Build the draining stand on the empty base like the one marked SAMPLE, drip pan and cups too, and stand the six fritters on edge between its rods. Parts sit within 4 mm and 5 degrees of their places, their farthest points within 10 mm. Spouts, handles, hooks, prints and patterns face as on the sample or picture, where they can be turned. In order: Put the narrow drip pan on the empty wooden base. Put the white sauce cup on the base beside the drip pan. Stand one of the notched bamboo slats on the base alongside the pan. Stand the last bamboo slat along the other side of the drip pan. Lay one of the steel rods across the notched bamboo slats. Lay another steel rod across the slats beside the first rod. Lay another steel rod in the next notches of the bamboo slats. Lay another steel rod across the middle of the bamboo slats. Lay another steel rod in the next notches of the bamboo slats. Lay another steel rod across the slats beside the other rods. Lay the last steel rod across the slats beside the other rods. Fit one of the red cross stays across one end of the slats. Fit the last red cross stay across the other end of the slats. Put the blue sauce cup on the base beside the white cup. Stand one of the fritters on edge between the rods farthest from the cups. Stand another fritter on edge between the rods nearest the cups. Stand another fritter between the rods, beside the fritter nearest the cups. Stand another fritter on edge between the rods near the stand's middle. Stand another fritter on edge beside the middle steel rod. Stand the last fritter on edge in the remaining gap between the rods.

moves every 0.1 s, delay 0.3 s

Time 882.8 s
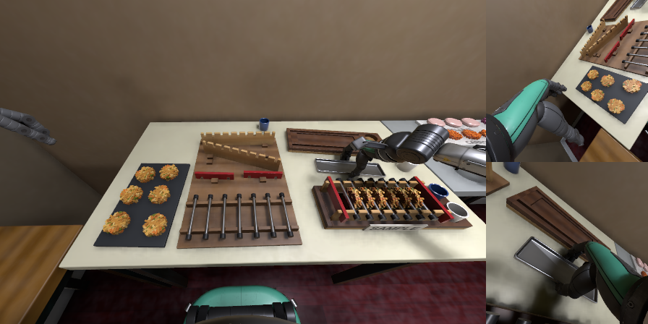C548 R590603337500600500511500599056t515513625i524583626m507583626r490540561l479540555e628537240 L400550298500600501459501409096t515512623i521394624m504394625r487393622l472396602e383512194

Rt501512499i499495500m500495499r500501499l500500499
Rt501512499r500500497l500500498
Rt501512499i500494500m500494499r500500497
R500500500i500494499r500500497l501501498
Rl501501498
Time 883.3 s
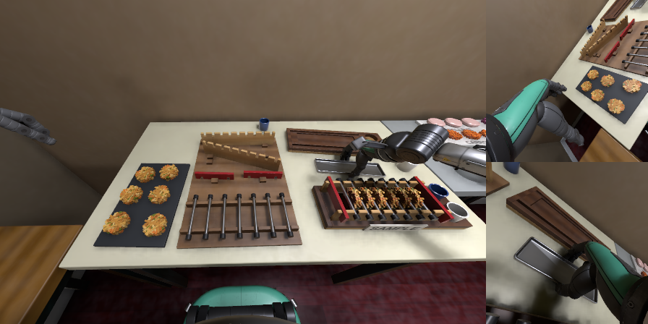C548 R590603337500600500511500599055t515513625i524582626m507583626r490541563l479539557e628537240 L400550298500600501459501409096t515512623i521394624m504394625r487393622l472396602e383512194

Rr500501497l500501498
hold
Rr499501498l500501498
R500495500
R500484500
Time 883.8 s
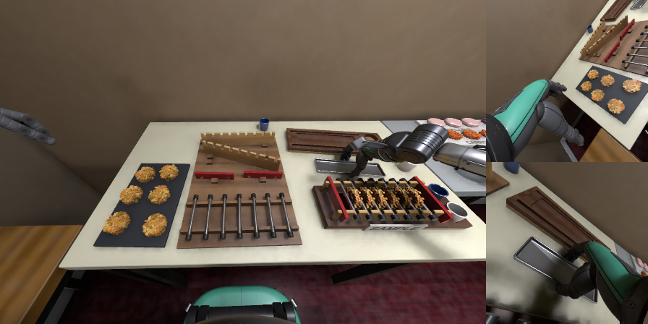C548 R590603337500600500511500599054t515514625i524582625m507582625r490541558l479541553e628537240 L400550298500600501459501409096t515512623i521394624m504394625r487393622l472396602e383512194

R498473506t500512498m499494499r500501499
R495469518
R490475534
R488484548500499499500
